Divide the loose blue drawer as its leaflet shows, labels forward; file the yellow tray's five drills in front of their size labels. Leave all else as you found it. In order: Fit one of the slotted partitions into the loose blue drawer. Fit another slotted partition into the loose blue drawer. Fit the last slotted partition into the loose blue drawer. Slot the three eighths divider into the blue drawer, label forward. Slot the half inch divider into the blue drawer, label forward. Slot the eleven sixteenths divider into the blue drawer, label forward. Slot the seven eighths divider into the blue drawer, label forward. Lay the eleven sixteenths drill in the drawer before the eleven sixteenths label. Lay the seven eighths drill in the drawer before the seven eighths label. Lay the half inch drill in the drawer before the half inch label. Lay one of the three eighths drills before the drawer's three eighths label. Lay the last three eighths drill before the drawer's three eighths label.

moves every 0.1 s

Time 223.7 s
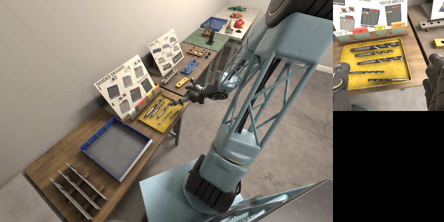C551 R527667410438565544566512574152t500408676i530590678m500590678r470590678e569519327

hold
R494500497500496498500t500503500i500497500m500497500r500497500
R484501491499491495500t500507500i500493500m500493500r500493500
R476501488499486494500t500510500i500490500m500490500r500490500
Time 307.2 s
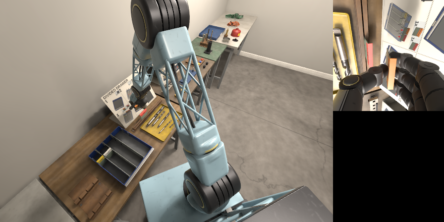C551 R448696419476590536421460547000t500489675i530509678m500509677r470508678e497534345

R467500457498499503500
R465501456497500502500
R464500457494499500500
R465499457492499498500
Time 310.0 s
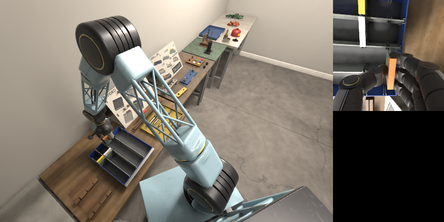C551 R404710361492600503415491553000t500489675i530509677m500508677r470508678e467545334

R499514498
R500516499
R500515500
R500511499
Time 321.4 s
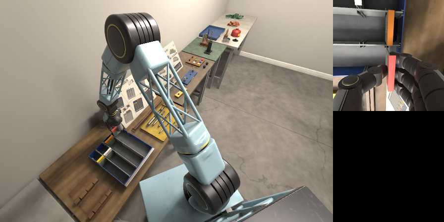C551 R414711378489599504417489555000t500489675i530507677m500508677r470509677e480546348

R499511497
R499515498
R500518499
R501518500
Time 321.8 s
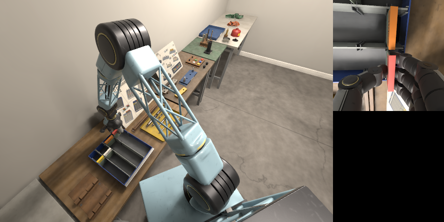C551 R414718377491599506417489555000t500489675i530507677m500508677r470509677e473549346

R500512499
R500506499
hold
hold
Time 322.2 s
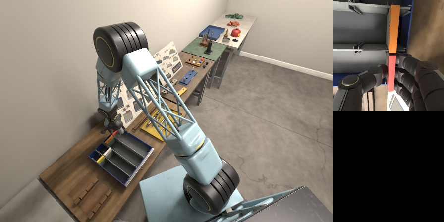C551 R414720377491599506417489555000t500489675i530507677m500508677r470509677e471551346

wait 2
Rr500487494
hold
Rt500523488
Rt500511495i500494498m500494498r500494498
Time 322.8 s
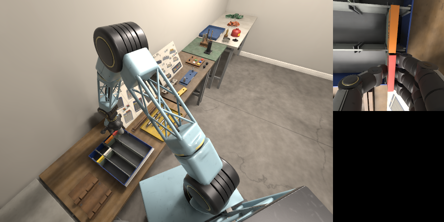C551 R414720377491599506417489555000t500489675i530507677m500508677r470508677e471551346

Rt500499500i500499500m500500501r500500501
Ri500501500m500501500r500501500
hold
Rt500500499i500501499m500501499r500501499
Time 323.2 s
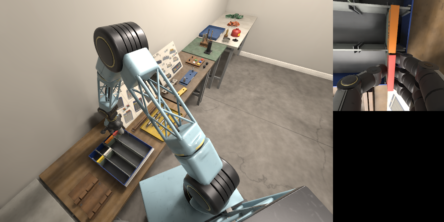C551 R414720377491599506417489555000t500486676i530509678m500509678r470510678e471551346

Rt500499499i500501499m500502499r500502499
Rt500495500i500506500m500506500r500506500
Rt500490500i500512500m500510500r500511500
Rt500488501i500514501m500512501r500512501
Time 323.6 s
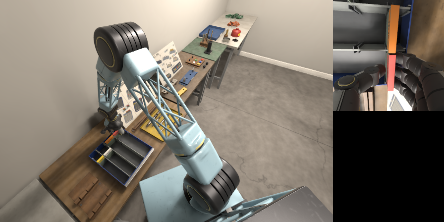C551 R414720377491599506417489555013t500480675i530516677m500516677r470517677e471551346

Rt500491501
Rm500506501
Rt500498500m500503500
Ri500503501
hold
Ri500503501
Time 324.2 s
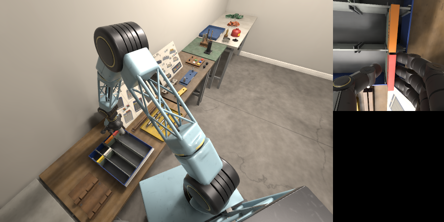C551 R414720377491599506417489555027t500474676i530522678m500524678r470524678e471551347

Ri500504501
hold
hold
R499496501i500504501
R497489503i500504501
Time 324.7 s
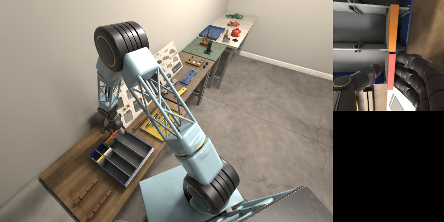C551 R414719377491599506417489555027t500474676i530525678m500524678r470524678e471551346

R501479505i500502500
R511469507i500499500
R525473512i500498500
R539488518499500499500
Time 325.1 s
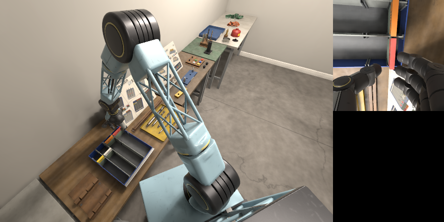C551 R420708382491599507417489555027t500474676i530525678m500524678r470524678e479543345

R546500522498500498500
R547502523
R547501522499500499500
R548502522499499498500
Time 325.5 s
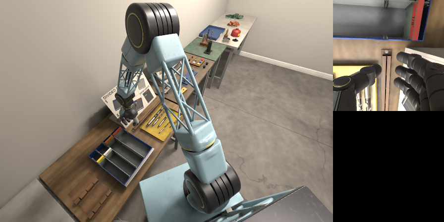C551 R441709392493600505417492555027t500474676i530524678m500524678r470524678e492541352

R547502523499499498500
R547502522499500498500e534501517
R547501522e534501516
R548502523499500499500e531501513
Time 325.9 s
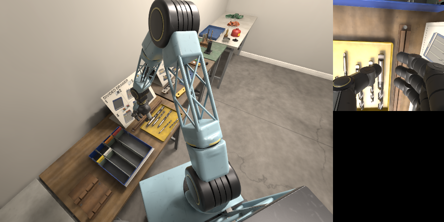C551 R459710400495600503416494555027t500474676i530524678m500524678r470524678e507541359

R547502523499499499500e530502512
R547502522499500498500e530503511
R547501522499500498500e530503510
R547501522
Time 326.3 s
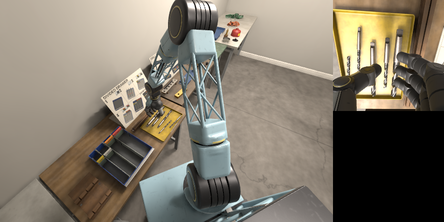C551 R483710411497600502416497554027t500474676i530524678m500524678r470524678e521542364

R545506522499500498500
R543514521499500498500
R533523516499500498500
R519528509
